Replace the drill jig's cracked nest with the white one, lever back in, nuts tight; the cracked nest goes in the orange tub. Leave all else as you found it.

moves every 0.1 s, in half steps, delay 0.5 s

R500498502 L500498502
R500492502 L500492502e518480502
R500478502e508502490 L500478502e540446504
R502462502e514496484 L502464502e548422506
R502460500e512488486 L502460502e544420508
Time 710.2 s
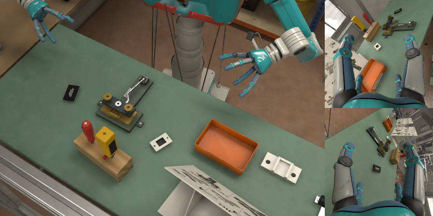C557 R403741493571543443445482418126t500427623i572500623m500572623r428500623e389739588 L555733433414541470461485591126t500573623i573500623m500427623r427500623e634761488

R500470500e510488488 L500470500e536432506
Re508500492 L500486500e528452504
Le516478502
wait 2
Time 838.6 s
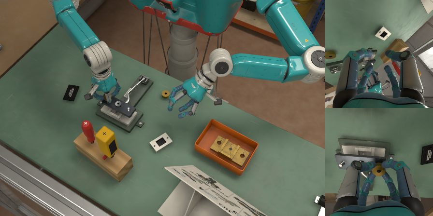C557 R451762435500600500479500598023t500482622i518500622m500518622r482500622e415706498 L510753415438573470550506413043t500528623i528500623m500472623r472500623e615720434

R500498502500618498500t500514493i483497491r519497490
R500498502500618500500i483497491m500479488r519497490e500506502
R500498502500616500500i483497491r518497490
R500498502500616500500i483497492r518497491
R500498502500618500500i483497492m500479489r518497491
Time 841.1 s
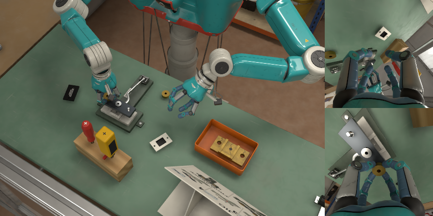C557 R451762435500600500416500554026t500480622i520500622m500519622r481500622e419720499 L510753415438573470550506413043t500528623i528500623m500472623r472500623e615720434

R502496502500490500500t500498500i502500500m500503500r497500500
R500494502500450500500i502500501m500503501
R500494500500408500500t500498501i502500501r498500501
R502494500500388500500
R500496502500384500500i501500500
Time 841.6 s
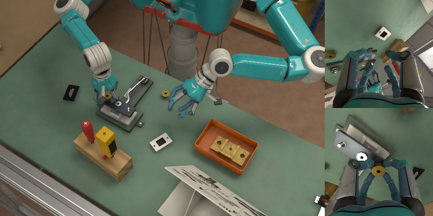C557 R451763435500600500422500563034t500476623i524500622m500523622r476500622e419721499 L510753415438573470550506413043t500528623i528500623m500472623r472500623e615720434

R500496502500382500500e490480500
R500496502500382500500
R502496500500382500500
R502498500500384500500
R500496502500384500500
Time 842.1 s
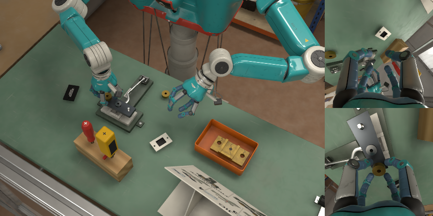C557 R451763435500600500401500488039t500473623i526500623m500526623r474500623e418718499 L510753415438573470550506413043t500528623i528500623m500472623r472500623e615720434

R500496502500384500500
R502496502500384502500
R502496502500382502500e496482498
R500498502502382500500
R500496500502384500500
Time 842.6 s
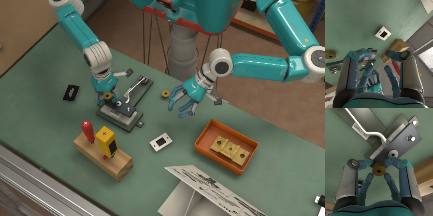C557 R451762435500600500467500406039t500473624i526500623m500526623r474500623e416714499 L510753415438573470550506413043t500528623i528500623m500472623r472500623e615720434

R502496500500382500500
R502496502500382500500
R500498502500384502500
R500498502500384500500
R502496502500382500500e496486500
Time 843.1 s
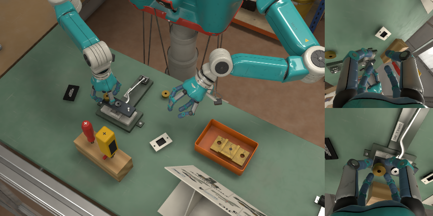C557 R451762435500600500570500428039t500473624i526500623m500526623r474500623e415710498 L510753415438573470550506413043t500528623i528500623m500472623r472500623e615720434

R500496502500382500500
R500496500500384500500
R500498500500384500500
R502498502500382502500
R500498502500382502500t500505500i496500500m500496500r505500500
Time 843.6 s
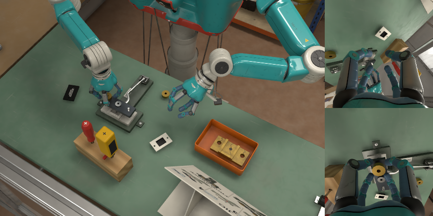C557 R451762435500600500595500531039t500473624i526500623m500526623r474500623e415708498 L510753415438573470550506413043t500528623i528500623m500472623r472500623e615720434

R500496502500382500500t500506500i495500500m500495500r506500500
R500498502500392500500t500506500i495500500m500495500r506500500e496490502
R500498502500432500500t500502499i499500499m500499499r502500499
Rt500507497i491500496m500491496r509500496
Rt500512494i484500493m500484493r516500492
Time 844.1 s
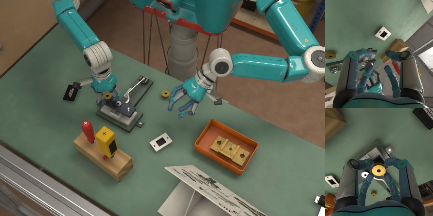C557 R451763435500600500515500599038t500474624i526500623m500526623r474500623e415706498 L510753415438573470550506413043t500528623i528500623m500472623r472500623e615720434

R502496502500508500500t500511495i486500494m500486494r515500493
R502496502500550500500t500513494i483500492m500484492r518500491
R502496502498594500500t500514493i482500491m500483491r519500490
R500496502498612500500
R500496502500616500500t500513494i483500492m500483492r518500491
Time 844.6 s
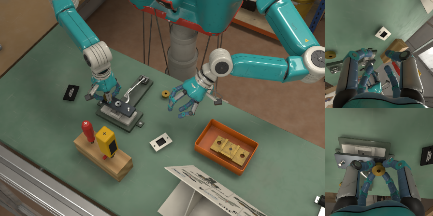C557 R451763435500600500464500593025t500481623i519500622m500519622r481500622e415705498 L510753415438573470550506413043t500528623i528500623m500472623r472500623e615720434

R500496502500618500500i484500492m500484492e502500498
R500496502500618500500
R500496502498616500500
R500496502498618500500t500512494i485500493m500485493r517500492
R500496502500618498500r516500492
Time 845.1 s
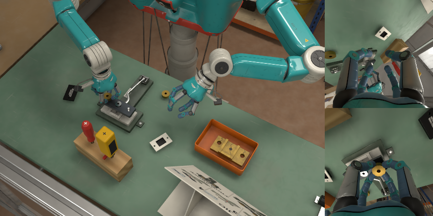C557 R451763435500600500542500591024t500481622i519500621m500518621r481500622e415707498 L510753415438573470550506413043t500528623i528500623m500472623r472500623e615720434

R500496502500616498500
R500496502500616500500t500511494i486500493m500486493
R500496502500616500500e502506500
R500496502500618500500i485500493m500484493r517500492
R500496502500618500500t500512494i484500492m500484492r518500491
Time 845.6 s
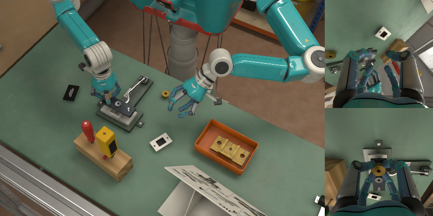C557 R451763435500600500600500503024t500481622i519500622m500519622r481500622e415709498 L510753415438573470550506413043t500528623i528500623m500472623r472500623e615720434

R500496502500618500500t500515493i481500490m500480490r521500489e500506502
R500498504498616500500
R500498504498616500500
R500496502500616500500t500515492i479500489m499479488r522500488
R500498502500618500500
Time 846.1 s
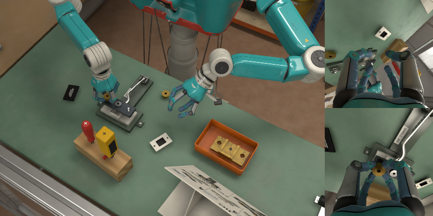C557 R451763435500600500547500412024t500481622i519500622m500519622r481500622e416711498 L510753414438573470550506413043t500528623i528500623m500472623r472500623e615720434

R500498504500618500500i480500489m499480489r521500489
R500498504500618500500r520500489e502510502
R500498502500616500500t500514493
R500498504498616500500i481500490
R500498504498616500500t500511495i485500493m500485493r515500493
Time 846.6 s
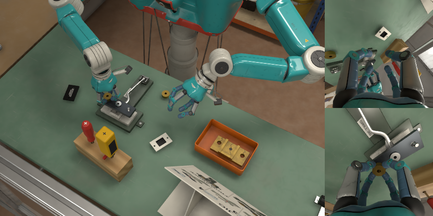C557 R451763435500600500442500418023t500481622i519500622m500518621r482500622e416714498 L510753415438573470550506413043t500528623i528500623m500472623r472500623e615720434

R500498504500618500500t500504498i495500498m500495498r505500498
R500498504500610500500t500499500i501500500m500501500r499500500e508512500
R500498502500568500500t500498500i502500500m500502500r498500500
R500498502500524500500t500497500i503500500m500503500r497500500 L500498502
Rt500497500i503500500m500504500r496500500
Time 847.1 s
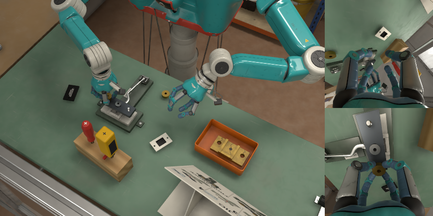C557 R451763435500600500401500515024t500481623i519500622m500518622r482500622e418718499 L510753414438573470550506413043t500528623i528500623m500472623r472500623e615720434

R502498502i503500500m500503500
Rt500498500i501500500m500502500r497500500
R502496502500492500500t500498500i502500501m500502501
R500496502500450500500t500498500i502500501m500503501r498500501
R500494500500406500500i502500501
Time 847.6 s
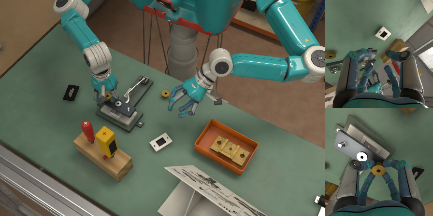C557 R451763435500600500422500563031t500477623i522500622m500522622r478500622e419720499 L510753415438573470550506413043t500528623i528500623m500472623r472500623e615720434

R500494500500388500500t500499500i502500500r498500500
R502496502500384500500r499500500
R502498502500382500500i501500500
R500496500500382500500e492480498
R500496500500384500500
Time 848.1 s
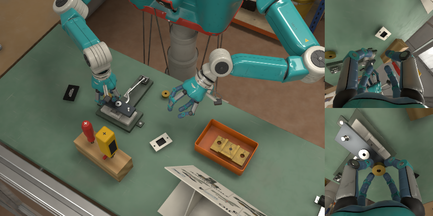C557 R451763435500600500405500531038t500474623i525500623m500525623r474500623e418719499 L510753415438573470550506413043t500528623i528500623m500472623r472500623e615720434

R500496502500384500500
R502496502500382500500
R502498502500382500500
R500498502500384500500
R500496502500384502500e496482498
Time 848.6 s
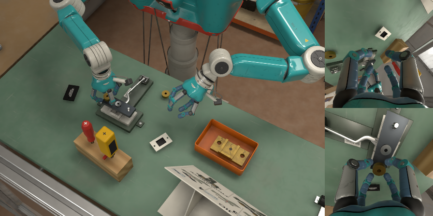C557 R451763435500600500430500429039t500474623i527500623m500526623r474500623e416714498 L510754415438573470550506413043t500528623i528500623m500472623r472500623e615720434

R500496500500384502500
R502496500500384500500
R502498502502384500500
R500498502500382502500
R502496502500382500500
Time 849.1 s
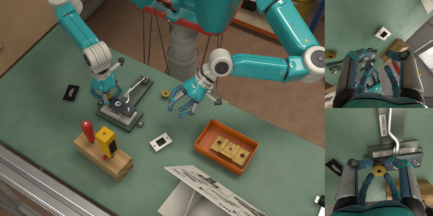C557 R451763435500600500533500405039t500474623i527500623m500526623r474500623e415711498 L510753415438573470550506413043t500528623i528500623m500472623r472500623e615720434

R502496502500384500500
R500498500500384500500e498486498
R500498502500384502500
R500496502500384502500
R500496502500382500500
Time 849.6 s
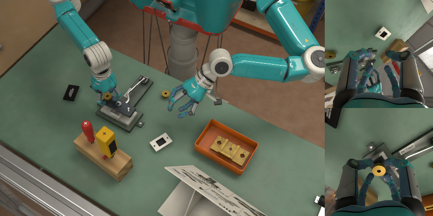C557 R451763435500600500599500487039t500474623i527500623m500526623r474500623e415709498 L510753415438573470550506413043t500528623i528500623m500472623r472500623e615720434

R500496500500382500500
R500498502500382500500t500504500i496500500m500497500r504500500
R502498502500384500500t500505500m500496500r505500500
R502498502500392502500t500505500i495500500r505500500e500492500
R502498502500432502500t500504500i495500500m500496500r505500500
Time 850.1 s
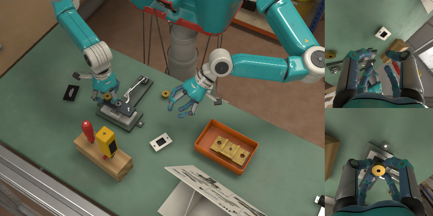C557 R451763435500600500556500583039t500474623i527500623m500526623r474500623e415706498 L510753415438573470550506413043t500528623i528500623m500472623r472500623e615720434

R500498502500476500500t500502499i497500499m500497499r504500499
R500498502t500509496i488500495m500488495r513500494
R500496502500508500500t500515492i479500488m500479489r522500488
R500496502500550500500t500519489i474500484m500475485r527500483
R500496502500594500500t500519489i474500484m500475485r527500483
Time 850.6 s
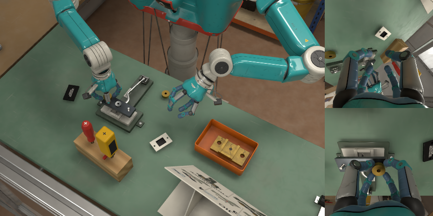C557 R451763435499600500465500594030t500479623i522500623m500522623r479500623e415705498 L510753414438573470550506413043t500528623i528500623m500472623r472500623e615720434

R500496502498612500500t500514493i481500490m500482490r520500489
R500496502498616500500t500513494i482500491m500483491r519500490e500498498
R500494502500618500500
R500496502500618500500
R500496502498618500500
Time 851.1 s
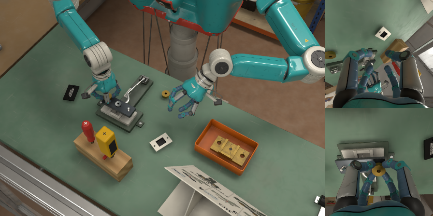C557 R451763435500600500499500600023t500481622i519500621m500518621r482500622e415706498 L510753414438573470550506413043t500528623i528500623m500472623r472500623e615720434

R500496502498618500500
R500496502500618498500t500514493i481500490m500481490r521500489
R500496502500618498500t500516491i478500487m500478487r523500486
R500496502500616500500t500513494i482500491m500483491r519500490e502504500
R500496502500616500500
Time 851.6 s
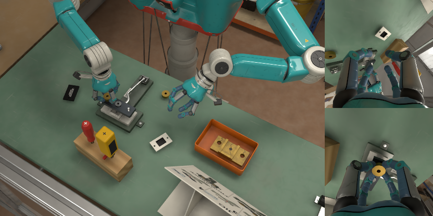C557 R451763435500600500589500546024t500481622i519500622m500518621r481500622e415707498 L510753414438573470550506413043t500528623i528500623m500472623r472500623e615720434

R500496502500616500500t500515492i479499488m500480488r522499487
R500496504500616500500t500514493i481499490m500481490r520499489
R500496504498616500500t500513494i482499491m500483491r519499490
R500496504498618500500t500514493i481499490m500481490r520499489e500506500
R500496504500618500500t500516492i479499488m500479488r522499487
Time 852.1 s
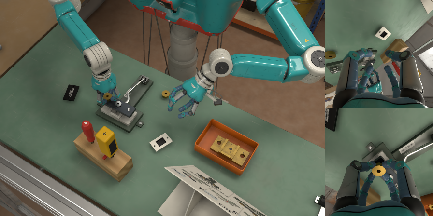C557 R451763435500600500581500441024t500481622i519500622m500518621r482500622e415710498 L510753414438573470550506413043t500528623i528500623m500472623r472500623e615720434

R500496502500618500500t500517491i476499486m500476486r525499485
R500496504498616500500t500518490i475499485m500475485r526499484
R500496504498616500500t500515492i479499488m500479488r522499487
R500496504500616498500t500513494i482499491m500482491r518499490e502512502
R500496502500618500500t500514492i480499489m500480488r521499488
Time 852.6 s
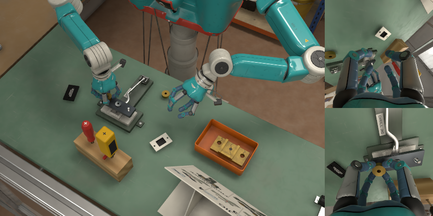C557 R451763435500600500483500401024t500481622i519500622m500519621r482500622e416713498 L510753414438573470550506413043t500528623i528500623m500472623r472500623e615720434

R500498502500618500500t500517491i477499487m500477487r523499486
R500498504498618500500t500514493i481499490m500481490r519499490
R500498504498618500500t500505498i493500497m500493497r507500497e504514500
R500498502500608500500t500499500i501500500m500501500r499500500
R500498502500568500500t500498500i502500500m500502500r498500500
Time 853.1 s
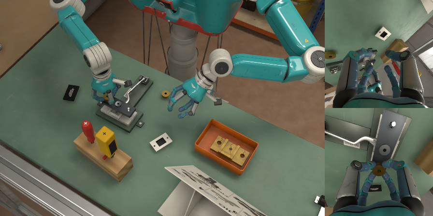C557 R451763435500600500404500471024t500481622i519500622m500518621r482500622e417716499 L510753414438573470550506413043t500528623i528500623m500472623r472500623e615720434

R500498502500524500500t500497500i503500500m500503500r497500500
Rt500497500i503500500m500504500r497500500
Rm500503500
R502496502500492500500r498500500 L500498504
R502496502500452502500t500498500i502500500m500502501r497500500 L498498512500500496500
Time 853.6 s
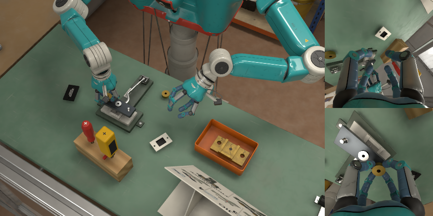C557 R451763435500600500421500561028t500479623i521500622m500520622r480500622e419720499 L510753415438573470550506413043t500528623i528500623m500472623r472500623e615720434

R502494502500406502500m500503501 L492500524502500492500
R500494500500386500500t500498500i502500501r497500501 L484500546506502484500
R500496500500384500500i502500501m500502501 L478504566510504474500e436498470
R500498502500384500500 L472504582512504468500e412496464
R502496502500382500500 L470504588514504464500
